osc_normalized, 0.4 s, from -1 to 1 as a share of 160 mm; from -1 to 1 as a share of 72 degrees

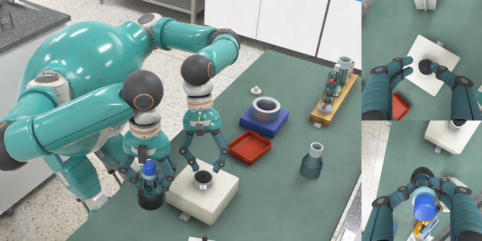R 501 -336 1044, 0 0 -100, 90 44 0, 26, tips 0 -21 145, 12 22 147, -12 22 146. L 544 -164 977, 28 -24 -93, -89 -44 -16, 33, tips 0 26 146, 12 -25 147, -12 -25 147. Camera 869 -792 1675, -42 66 -62, 84 54 0

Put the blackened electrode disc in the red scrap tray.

[0.000, 0.000, 0.000, 0.000, 0.000, 0.000, 0.81, 0.000, 0.000, 0.000, 0.000, 0.000, 0.000, 0.000, 0.000, 0.000, -0.045, -0.007, -0.103, 0.000, 0.000, -0.007, 0.65, 0.000, -0.037, 0.000, 0.000, 0.030, 0.004, 0.000, 0.030, 0.004]
